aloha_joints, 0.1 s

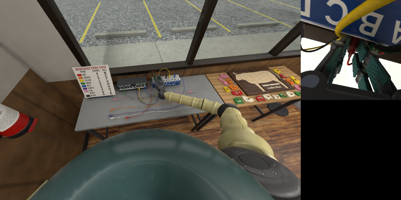R joints 46 41 102 96 134 -54 -72, 889 -163 115, 100 5 1, -5 100 0, 19. Torso joints 809. Base. Head -6 55. Camera 121 -8 826, 57 -6 -82, -10 -99 0
[0.797, 0.715, 1.784, 1.668, 2.343, -0.946, -1.263, 0.17, 0.809, 0.000, 0.000, 0.000, -0.100, 0.964]

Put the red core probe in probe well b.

[0.794, 0.722, 1.781, 1.683, 2.345, -0.952, -1.266, 0.25, 0.809, 0.000, 0.000, 0.000, -0.102, 0.963]
